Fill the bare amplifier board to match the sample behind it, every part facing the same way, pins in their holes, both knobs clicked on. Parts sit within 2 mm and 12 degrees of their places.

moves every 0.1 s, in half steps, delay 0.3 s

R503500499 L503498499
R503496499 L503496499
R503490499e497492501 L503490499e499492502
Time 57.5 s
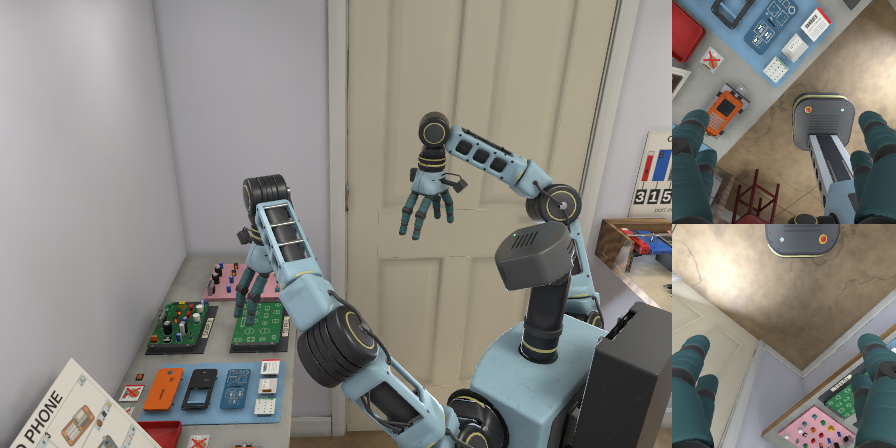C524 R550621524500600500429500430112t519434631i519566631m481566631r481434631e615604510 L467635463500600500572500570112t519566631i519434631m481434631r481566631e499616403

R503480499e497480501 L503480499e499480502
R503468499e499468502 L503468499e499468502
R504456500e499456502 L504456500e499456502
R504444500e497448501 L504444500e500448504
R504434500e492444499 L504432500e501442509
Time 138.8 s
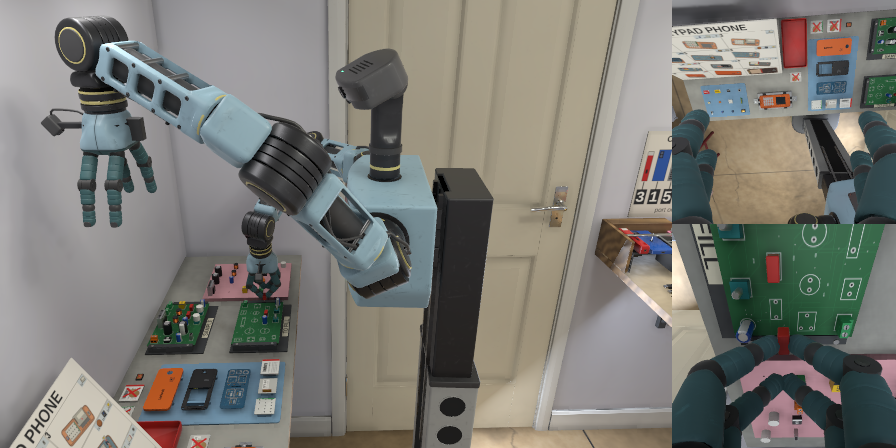C524 R448691562499598520400500497004t518490630i519510630m481505631r481493631e479605612 L419569428500600500505500600112t519566631i519434631m481434631r481566631e483550407

hold
hold
hold
hold
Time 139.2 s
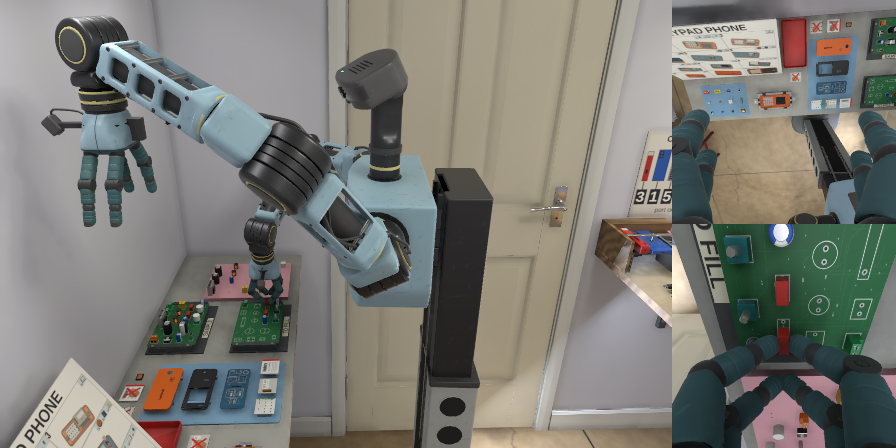C524 R449693560499598520400500497004t518490630i519510630m481505631r481493631e479606612 L419569429500600500505500600112t519566631i519434631m481434631r481566631e483550407

R502502501500498504500
R503502499500498506500
R503504499500498506500
R503504499
R502504501
R502506501
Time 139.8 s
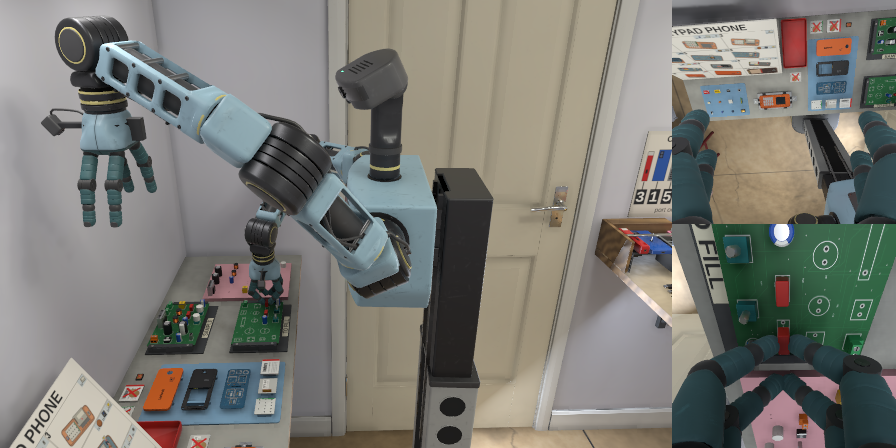C524 R449693560498598520400498496004t518490630i519510630m481505631r481493631e479606612 L419569428500600500504500600112t519566631i519434631m481434631r481566631e483550407

hold
R503506499
R503506499
R503506499
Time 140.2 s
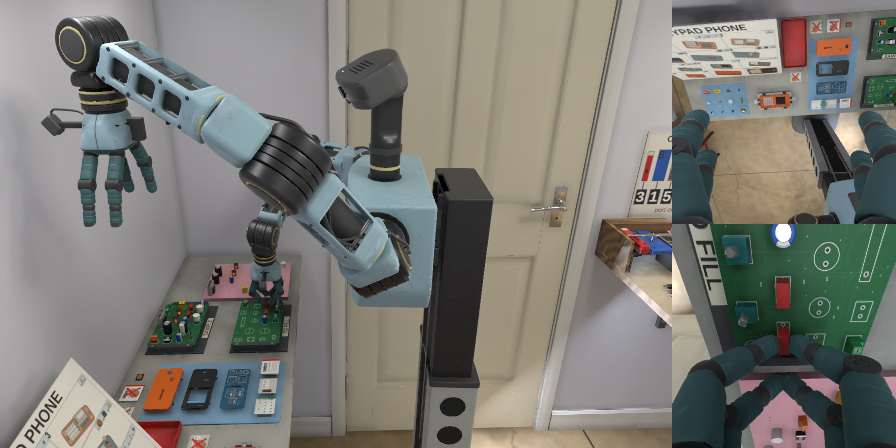C524 R449694560496598519400497496004t518490630i519510630m481505631r481493631e479606612 L419569428500600500504500600112t519566631i519434631m481434631r481566631e483550407

R502506501
hold
hold
hold
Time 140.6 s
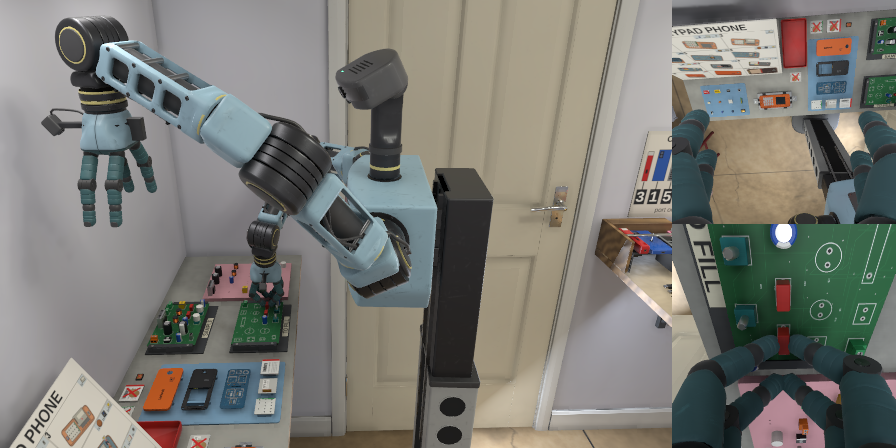C524 R449695560496598519400497496004t518490630i519510630m481505631r481493631e479607612 L419569429500600500504500600112t519566631i519434631m481434631r481566631e483550407

R503500499
hold
hold
Rt500504498i500492497m500491496r500509496
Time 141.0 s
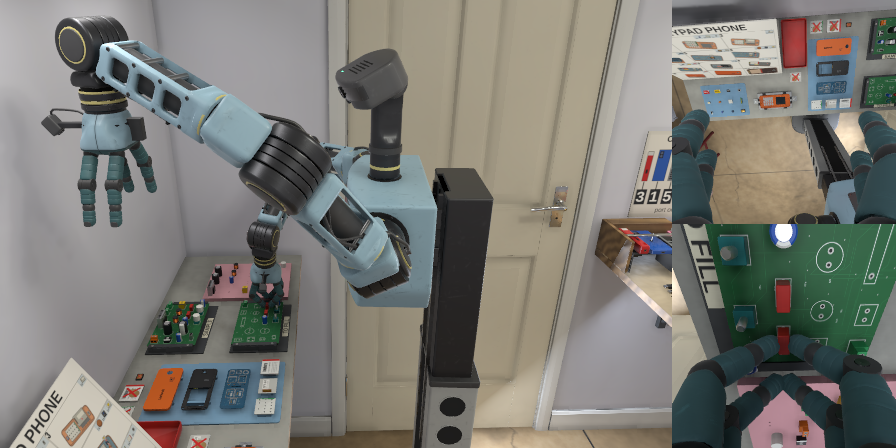C524 R449696560496598519400497496004t518490630i519510630m481505631r481493631e479607612 L419569428500600500504500600112t519566631i519434631m481434631r481566631e483550407

R502498501t500501500i500497499m500497499r500503499
Rt500499500i500501500m500501500r500499500
Rt500497500i500503500m500503500r500497500
R501494498t500496500i500504500m500504500r500496500
R501486498
R501470498t500499500i500501500m500507500r500495500
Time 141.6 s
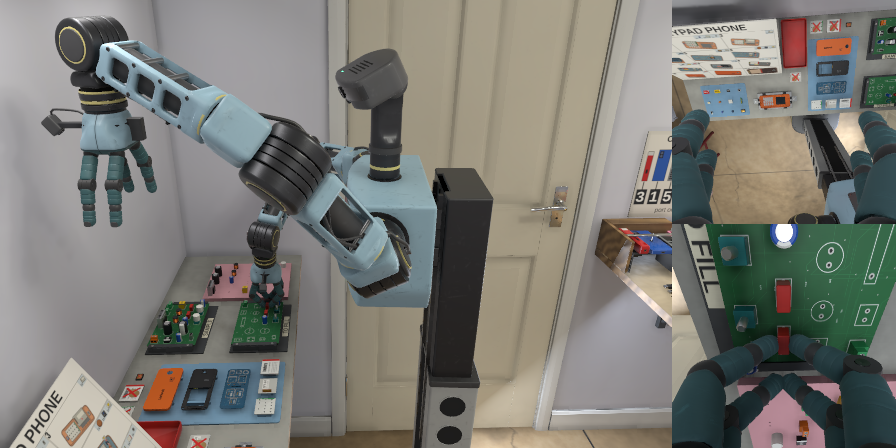C524 R449695560496598519400497496007t518489630i519512631m481506631r481492631e479607612 L419569428500600500504500600112t519566631i519434631m481434631r481566631e483550407

R502458501e508480507
R501454509i500501500m500505500e511476509
R499458523t500500501m500503500r500498500
R494472556
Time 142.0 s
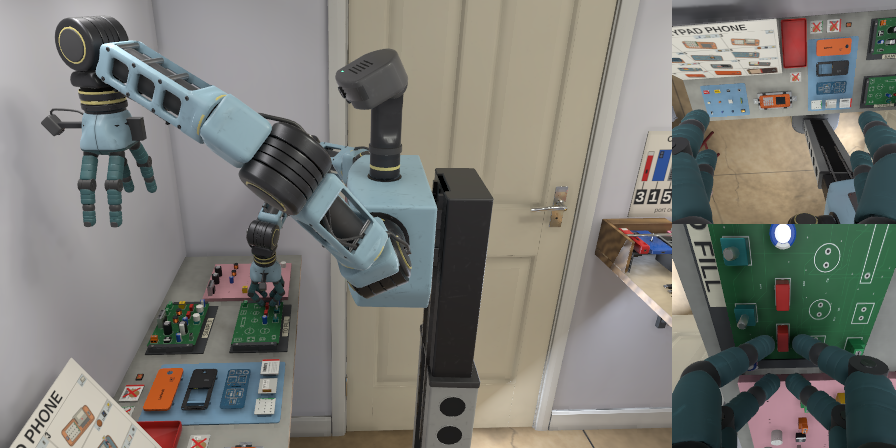C524 R448693560496598519400497496013t518485630i519514631m481511631r481487631e480606613 L419569428500600500504500600112t519566631i519434631m481434631r481566631e483550407

R489484591
R484492623501500498500
R482498644
R480498656
